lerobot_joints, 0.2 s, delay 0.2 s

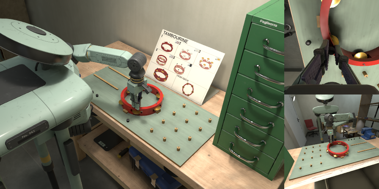R joints -65 111 67 130 60 93 20, 549 -38 80, 1 0 -100, 100 1 1, 12. Torso joints 590. Base. Camera -160 -754 929, 57 55 -62, 70 -71 1
{"j1.pos": -65.0, "j2.pos": 110.5, "j3.pos": 67.0, "j4.pos": 129.8, "j5.pos": 60.1, "j6.pos": 93.2, "j7.pos": 19.7, "grip.pos": 10, "t1.pos": 590.1, "forward.pos": 0.0, "left.pos": 0.0, "turn_left.pos": 0.0}

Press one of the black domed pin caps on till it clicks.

{"j1.pos": -71.2, "j2.pos": 108.0, "j3.pos": 64.8, "j4.pos": 125.9, "j5.pos": 60.8, "j6.pos": 98.3, "j7.pos": 28.6, "grip.pos": 0, "t1.pos": 590.2, "forward.pos": -0.1, "left.pos": 0.0, "turn_left.pos": 0.0}
